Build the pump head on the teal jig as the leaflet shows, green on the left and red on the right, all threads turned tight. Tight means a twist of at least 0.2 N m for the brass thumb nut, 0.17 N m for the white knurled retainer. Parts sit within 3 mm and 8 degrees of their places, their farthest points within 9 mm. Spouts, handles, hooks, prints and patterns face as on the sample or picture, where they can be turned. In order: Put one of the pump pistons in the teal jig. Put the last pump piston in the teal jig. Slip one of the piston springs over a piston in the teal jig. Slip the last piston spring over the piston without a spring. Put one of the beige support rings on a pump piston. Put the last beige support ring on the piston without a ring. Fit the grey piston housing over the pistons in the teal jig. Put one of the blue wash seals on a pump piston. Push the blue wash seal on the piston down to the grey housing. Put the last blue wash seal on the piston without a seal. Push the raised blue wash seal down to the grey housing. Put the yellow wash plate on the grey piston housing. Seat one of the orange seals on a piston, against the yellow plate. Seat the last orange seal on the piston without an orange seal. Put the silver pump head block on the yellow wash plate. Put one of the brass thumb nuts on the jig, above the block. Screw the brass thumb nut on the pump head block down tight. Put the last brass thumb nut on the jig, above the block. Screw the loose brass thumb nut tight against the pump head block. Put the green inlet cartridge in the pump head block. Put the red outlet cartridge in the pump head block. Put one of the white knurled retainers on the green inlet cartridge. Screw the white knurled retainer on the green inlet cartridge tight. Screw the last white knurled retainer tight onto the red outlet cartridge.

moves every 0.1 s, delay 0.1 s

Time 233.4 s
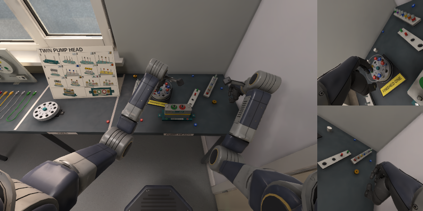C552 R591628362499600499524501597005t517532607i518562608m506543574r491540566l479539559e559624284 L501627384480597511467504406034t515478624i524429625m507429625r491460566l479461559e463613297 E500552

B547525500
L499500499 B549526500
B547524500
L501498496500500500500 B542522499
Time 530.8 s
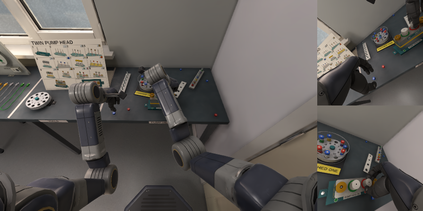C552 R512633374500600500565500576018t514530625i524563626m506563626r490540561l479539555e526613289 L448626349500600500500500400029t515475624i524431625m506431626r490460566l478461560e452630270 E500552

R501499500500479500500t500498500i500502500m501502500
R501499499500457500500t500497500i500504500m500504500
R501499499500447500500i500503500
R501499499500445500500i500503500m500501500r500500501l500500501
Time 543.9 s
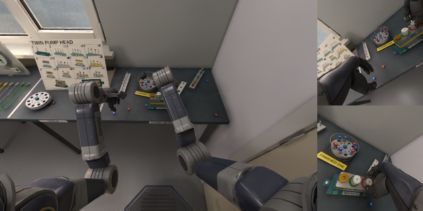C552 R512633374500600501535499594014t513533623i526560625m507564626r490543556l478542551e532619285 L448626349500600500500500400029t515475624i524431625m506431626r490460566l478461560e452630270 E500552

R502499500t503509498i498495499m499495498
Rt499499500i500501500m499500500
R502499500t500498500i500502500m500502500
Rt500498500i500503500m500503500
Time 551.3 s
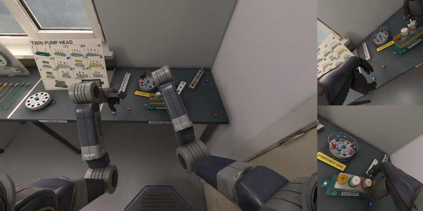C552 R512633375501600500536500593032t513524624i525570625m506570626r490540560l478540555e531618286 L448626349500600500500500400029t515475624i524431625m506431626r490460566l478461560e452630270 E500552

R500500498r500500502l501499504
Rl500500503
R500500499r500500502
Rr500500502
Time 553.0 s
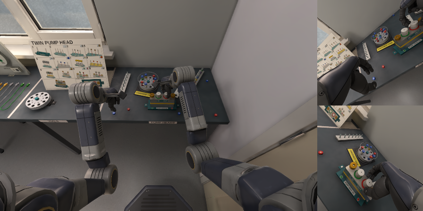C552 R511633375500600500468500595030t515525625i524569625m506570626r491540566l479539559e539620286 L448626349500600500500500400029t515475624i524431625m506431626r490460566l478461560e452630270 E500552

R499500498t500506500i500495500m500494500
Rt500500499i500492499m500494499
Rm500499499
Ri500494500
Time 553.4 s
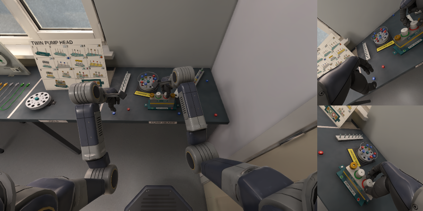C552 R511633374500600500468500595020t515528624i524561626m506564626r491540566l479539559e538621286 L448626349500600500500500400029t515475624i524431625m506431626r490460566l478461560e452630270 E500552

Rt501508498i499498499m500495498
Rt502521494i498493497m499489496r499500497l500501498
Rt503526492i498490496m499486495l501500497
Ri498489496r500500497l501500497
Rr500500497l501501498
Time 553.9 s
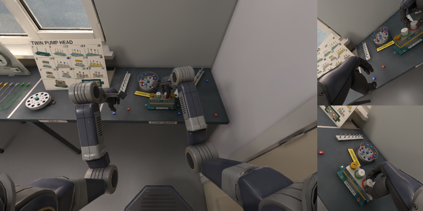C552 R511633374500600500468500595016t515531624i524560625m506564625r490540563l479539557e538621286 L448626349500600500500500400029t515475624i524431625m506431626r490460566l478461560e452630270 E500552

Rt502523492l501501498
Rr500500497l500500498
Rl500500498
Rr500501497l500500498
R501499499
Rr500501498l500501498
hold
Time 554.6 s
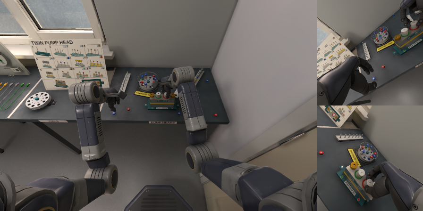C552 R511633374500600500468500595016t515531624i523560625m506564626r490541557l478541552e539621286 L448626349500600500500500400029t515475624i524431625m506431626r490460566l478461560e452630270 E500552

hold
Rr499501499l500501499
hold
R501499499500505500500
R501499499500509500500r500501499
R501499500500511500500t502524491i498488496m500486494
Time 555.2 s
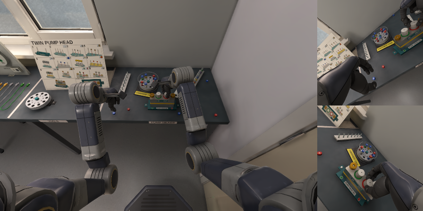C552 R511633374500600500472500596016t514531624i523560625m506564626r490542556l478542551e538621285 L448626349500600500500500400029t515475624i524431625m506431626r490460566l478461560e452630270 E500552

R501499500500512500500t504528489i498487495m500484493
R502498500500512500500t505531487i498486494m499482492
R502499500500512500500t506533486i497485494m499481491
R502499500500512500500t507533486i497486494
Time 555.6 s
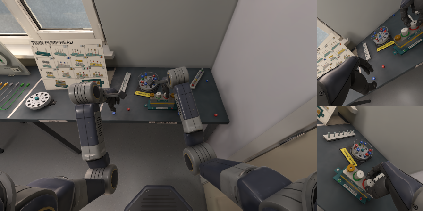C552 R511633374500600500489500599015t511531624i524559625m506564626r490543556l478542551e537621285 L448626349500600500500500400029t515475624i524431625m506431626r490460566l478461560e452630270 E500552

R503498500500512500500t509533486
R504498499500512500500
R505498499501513500500
R506498499500513499500t512533485i497488495m496480490
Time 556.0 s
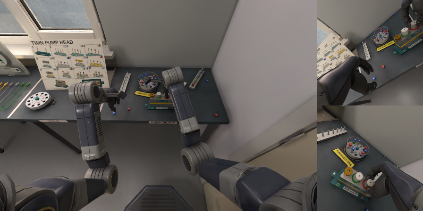C552 R511633374500600500506500600015t510531624i524558624m509565626r490543556l478542551e535620285 L448626349500600500500500400029t515475624i524431625m506431626r490460566l478461560e452630270 E500552

R507498499500512499500
R508498499500513500500
R509498499500513500500
R509498499500513500500t514531486i497487494
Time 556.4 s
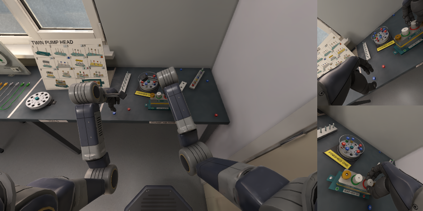C552 R511633374500600500522500597014t509533623i524558624m504565626r490543556l478542551e534620285 L448626349500600500500500400029t515475624i524431625m506431626r490460566l478461560e453630270 E500552

R510498498500513500500
R509498498500509499500t515532486
hold
Rt515531486i495485494
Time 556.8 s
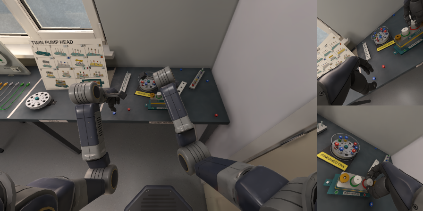C552 R512633374500600500534500594013t510533623i526559625m503564625r490543556l478542551e532619285 L449626349500600500500500400029t515475624i524431625m506431626r490460566l478461560e453630270 E500552

hold
Rt512524491i496488495m501485494
R506498500t504508498i498496498m501495498
R504498500t500499500i500501500m500501500
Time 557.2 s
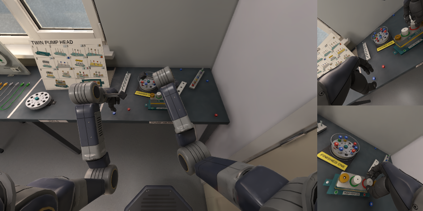C552 R512633374500600500534500594014t510532623i526559625m503563625r490543556l478542551e532619285 L449626349500600500500500400029t515475624i524431625m506431626r490460566l478461560e453630270 E500552

Rt500498500i500502500m500503500
Rt500498500i500503500m499504500
R502499499t500498499i500503499m499505500
Rt502494500i499506500m501504500r500500503l501498502
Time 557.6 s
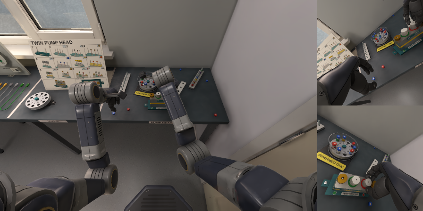C552 R512633374500600500536500593022t510528624i526564625m503568625r490543556l478542551e531618286 L448626349500600500500500400029t515475624i524431625m506431626r490460566l478461560e452630270 E500552

R500500499t504495500i498506500m502502500r500499504l500499503
Rt504497501i498504501m503500500r500498507l501498506
Rr500499504
Rr500500504l500500502
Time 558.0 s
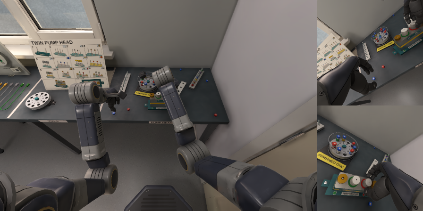C552 R512633374501600500536500593030t514524624i524570625m506569625r490541562l479539557e531618286 L448626349500600500500500400029t515475624i524431625m506431626r490460566l478461560e452630270 E500552

R500499499500490500500r500500502l500500502
R500499499500471500500t501500500r500500502
R501499499500458501500r500500502l501499502
R502499499500454501500
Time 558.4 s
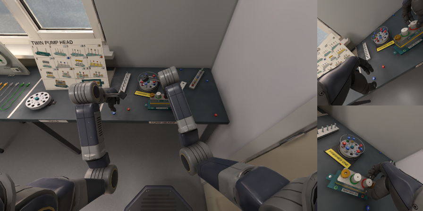C552 R512633374501600500508500600030t515524624i524569625m506569625r490541565l478539558e534620285 L448626349500600500500500400029t515475624i524431625m506431626r490460566l478461560e452630270 E500552

R501499499501464500500r500499501
R500499499501483500500l500500501
hold
hold
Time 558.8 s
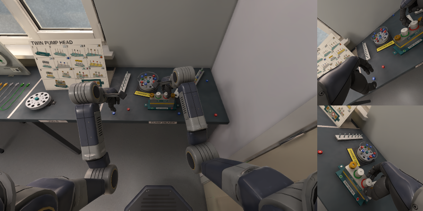C552 R512633374501600501468500595030t515524624i524569625m506569625r490540566l479539559e539621286 L448626349500600500500500400029t515475624i524431625m506431626r490460566l478461560e452630270 E500552

hold
R500499499t500505500i499495500m500495500
R499500499
Ri500494500m500495500
Rt500504500i500494500m500495500
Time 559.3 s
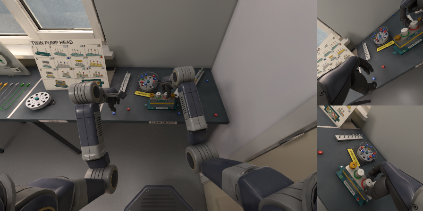C552 R511633374500600500468500595022t515528624i523565626m506565625r490540566l479539560e539621286 L448626349500600500500500400029t515475624i524431625m506431626r490460566l478461560e452630270 E500552

Rt500499500i500495500m501500500
Rt500500499i500498500m500499500
R500499498t501513496i499494498m500493497r500500499l500500499
Rt503526491i498488495m499487494r500500497l501500497
hold
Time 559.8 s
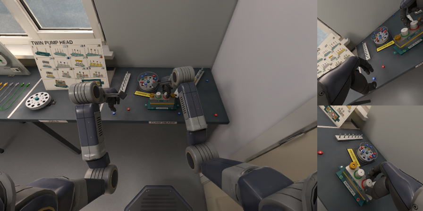C552 R511633374500600500468500595018t515530624i524561626m506563625r490540565l478539559e539621285 L448626349500600500500500400029t515475624i524431625m506431626r490460566l478461560e452630270 E500552

R500499499500499500500t502523492r500500497l501501497
Ri498488496m500488495r500500497l501501497
hold
Rr500500497l500500498
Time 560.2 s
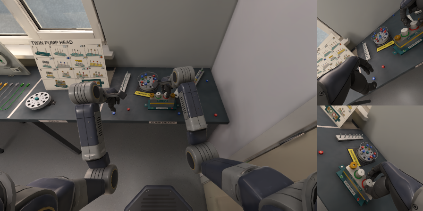C552 R511633374500600500467500595016t515531624i524561625m506563625r490540561l479540555e539621286 L448626349500600500500500400029t515475624i524431625m506431626r490460566l478461560e452630270 E500552

Rt502524491m500487494l500500498
R500499499500501500500t503528490i497486495m500485494r500501497l500500498
R500499499500505500500t503531487i497484494m499484493l500501498
R500499499500509500500t503532486m499483492r500501498
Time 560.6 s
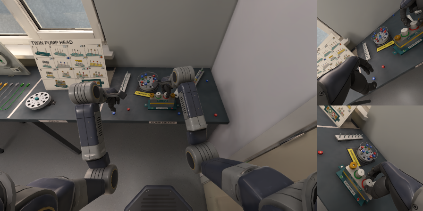C552 R511633374500600500469500595016t516531624i524561625m507563625r490540558l479540553e539621286 L448626349500600500500500400029t515475624i524431625m506431626r490460566l478461560e452630270 E500552

R500499499500511500500i497484493r500501498l500501499
R500499499500512500500l500501499
R500499499500512500500
R501499499500511500500t507532486i497485494r499502499
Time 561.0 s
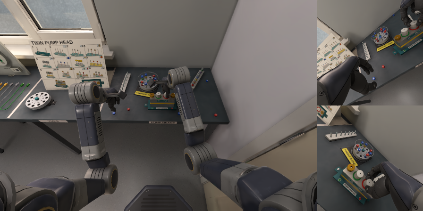C552 R511633374500600500487500599015t512531624i524559625m507563625r490541556l478541551e537621285 L448626349500600500500500400029t515475624i524431625m506431626r490460566l478461560e452630270 E500552

R501499499500511500500
R502499500500512500500
R502499500500512500500
R503499499500512500500t511532486i496487495m498481491
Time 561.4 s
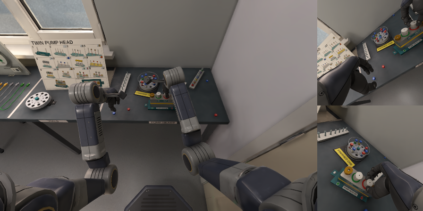C552 R511633375500600500504500600015t509531623i525558624m508564625r490543556l478542551e535620285 L448626349500600500500500400029t515475624i524431625m506431626r490460566l478461560e452630270 E500552

R504499499500512500500
R505499499500512500500t514532486
R506499498500513500500
R507499498500513500500t517532485m497479490
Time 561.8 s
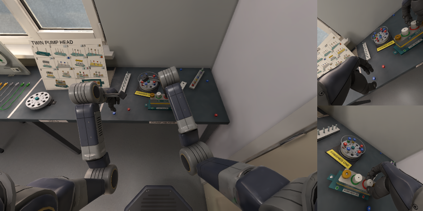C552 R511633374500600500521500598015t508532623i524558625m509565625r490543556l478542551e533619285 L448626349500600500500500400029t515475624i524431625m506431626r490460566l478461560e452630270 E500552

R508499498500513499500
R508499497500513499500
Rt519532485i497486494m494478489
R507499497499504500500
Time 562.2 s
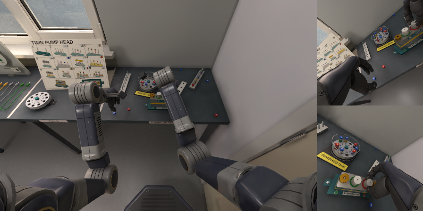C552 R512633374500600501534499594015t508532623i524559625m511565626r490543556l478542551e532619285 L448626349500600500500500400029t515475624i524431625m506431626r490460566l478461560e453630270 E500552

Rt520532485
Ri495482492m505489495
Rt513524490i495485494m504495498
R503499501t504508498i497494499m501499500
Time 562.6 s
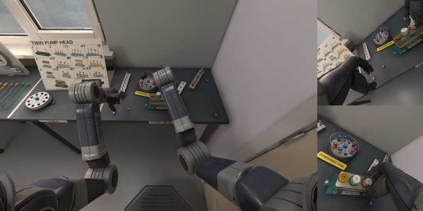C552 R512633374500600500535500594012t513533623i527563626m503557623r490543556l478542551e532619285 L448626349500600500500500400029t515475624i524431625m506431626r490460566l478461560e452630270 E500552

R499499502t497499500i499498500m497501500
Rt497498500i500500499m497502500
Rt499498499i500502499m498504500
Rt500498499i500504499m498505500
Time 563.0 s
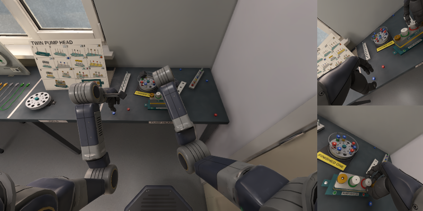C552 R512633375500600500536500593018t510529623i526564625m500559623r490543556l478542551e531618286 L448626349500600500500500400029t515475624i524431625m506431626r490460566l478461560e452630270 E500552

R500499499t503495500i499506500m501508501r500498504l500500503
Rt504495501i498504500m504508502r500499504l500499503
Rt504497501m504506502r500498507l501498506
Rt502500501m503502501r500500504
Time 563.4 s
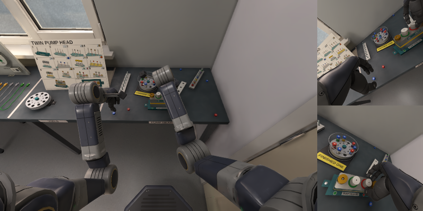C552 R512633375500600500536500593030t514524624i525569625m503568625r490541560l478540555e531618286 L448626349500600500500500400029t515475624i524431625m506431626r490460566l478461560e452630270 E500552

Ri499500500m503501500r500500503l500500503
R500499499r500500502l500500502
Rr500500502
hold
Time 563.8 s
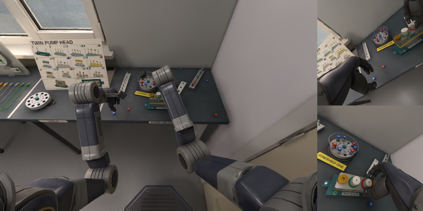C552 R512633375500600500536500593029t515525624i524569625m506569625r490541565l478540559e531618286 L448626349500600500500500400029t515475624i524431625m506431626r490460566l478461560e452630270 E500552

Rr500500501l501500501
Rr500499501
R501497499
R501490499r500499501
R502481498500499500500t500495500i500504500m500505500e494494504
R509476494500497500500t500489500i500510500m500511500
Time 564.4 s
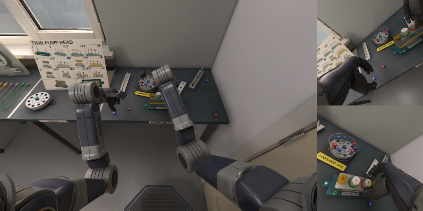C552 R512630375500600500536500593029t515525624i524569625m506569625r490540566l479540559e530617287 L448626349500600500500500400029t515475624i524431625m506431626r490460566l478461560e452630270 E500552

R517477488500496500500
R527487482500494500500
R534498478500492500500
R540504475500490500500
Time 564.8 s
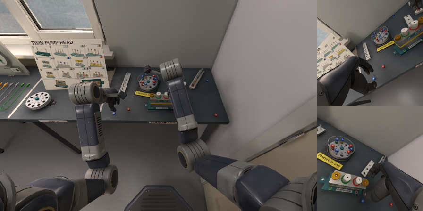C552 R521623369500600500528500596050t515514624i524579625m506580625r490540566l479540559e534620284 L448627349500600500500500400029t515475624i524431625m506431626r490460566l478461560e452630270 E500552

R543505473500489500500
R544505472500489500500
R543505472500489500500
R539505474500490500500
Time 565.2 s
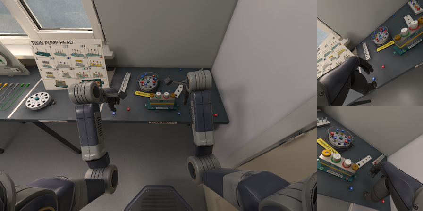C552 R539625358500600500512500599051t515514624i524579625m506580625r490540566l479540559e543628274 L448626349500600500500500400029t515475624i524431625m506431626r490460566l478461560e452630270 E500552

R533504478500491499500
R524503484500494499500
R516502490500496500500
R508501495
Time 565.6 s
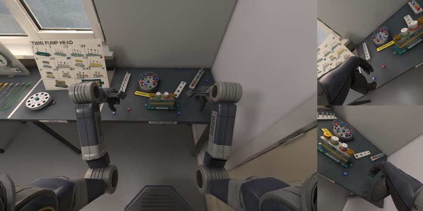C552 R552627349500600501501499600051t515514624i524579625m506580625r490540566l479540559e547630269 L448626349500600500500500400029t515475624i524431625m506431626r490460566l478461560e452630270 E500552

hold
hold
hold
hold
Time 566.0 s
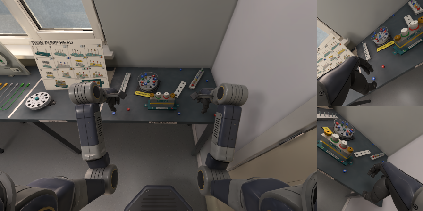C552 R553627349500600501500499600051t515514624i524579625m506580625r490540566l479540559e548630269 L448626349500600500500500400029t515475624i524431625m506431626r490460566l478461560e452630270 E500552

hold
hold
R500499499
hold
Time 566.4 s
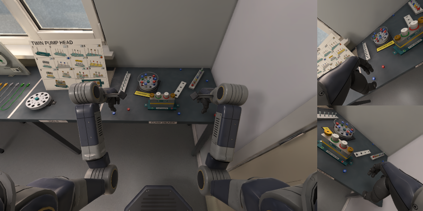C552 R553627349500600501500499600051t515514624i524579625m506580625r490540566l479540559e547630269 L448626349500600500500500400029t515475624i524431625m506431626r490460566l478461560e452630270 E500552

hold
hold
hold
hold
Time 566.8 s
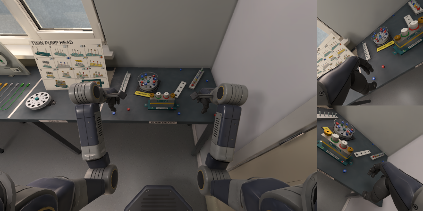C552 R553627349500600501500499600051t515514624i524579625m506580625r490540566l479540559e547630269 L448626349500600500500500400029t515475624i524431625m506431626r490460566l478461560e452630270 E500552

done
